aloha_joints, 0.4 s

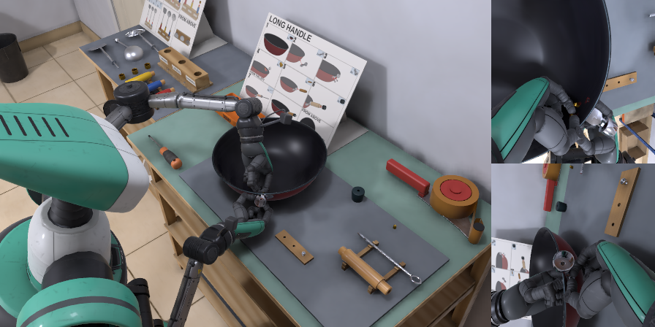R joints 21 4 -45 125 -13 -52 137, 500 130 81, 44 90 8, 76 -32 -57, 0, tips 18 36 107, 20 55 108, 7 45 63, -10 43 57, -21 42 51. L joints 97 60 -76 100 116 -81 83, 500 131 83, -51 -77 -38, -45 -14 88, 0, tips 18 -36 107, 19 -55 108, 7 -45 63, -10 -42 56, -22 -42 51. Torso joints 109. Base. Camera 298 -659 952, 17 71 -68, 95 -30 -8
[1.697, 1.046, -1.331, 1.744, 2.018, -1.413, 1.454, 0.00, 0.018, -0.036, 0.107, 0.019, -0.055, 0.108, 0.007, -0.045, 0.063, -0.010, -0.042, 0.056, -0.022, -0.042, 0.051, 0.359, 0.065, -0.785, 2.179, -0.229, -0.899, 2.392, 0.00, 0.018, 0.036, 0.107, 0.020, 0.055, 0.108, 0.007, 0.045, 0.063, -0.010, 0.043, 0.057, -0.021, 0.042, 0.051, 0.109, 0.000, 0.000, 0.000]

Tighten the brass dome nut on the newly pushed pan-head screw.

[1.825, 0.830, -1.462, 1.497, 2.115, -1.772, 1.942, 0.04, 0.018, -0.032, 0.107, 0.018, -0.058, 0.108, 0.007, -0.045, 0.063, -0.011, -0.043, 0.056, -0.022, -0.042, 0.051, 0.361, 0.065, -0.785, 2.178, -0.227, -0.898, 2.391, 0.00, 0.020, 0.046, 0.101, 0.021, 0.046, 0.103, 0.007, 0.045, 0.063, -0.010, 0.043, 0.057, -0.021, 0.042, 0.051, 0.110, 0.000, 0.000, 0.000]
